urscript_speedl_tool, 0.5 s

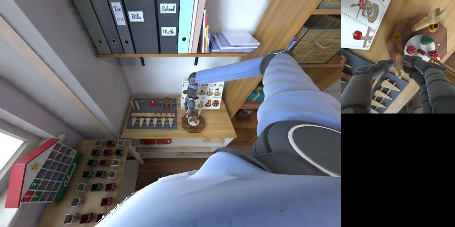R 165 858 664, 1 100 0, 46 0 -89, 20, tips 0 -22 176, 15 21 178, -15 20 178. Base. Head -23 53. Camera 979, 0 80 60, 100 0 0

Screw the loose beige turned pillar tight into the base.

speedl(in_tool([-0.006, 0.003, -0.001, 0.01, 0.00, -1.81]), a=5)
rq_move(231)
set_thumb([0.000, 0.008, 0.000])
set_index([0.000, -0.009, 0.000])
set_middle([0.000, -0.010, 0.000])
set_base([0.000, 0.000, 0.000])
set_head([0.00, 0.00])
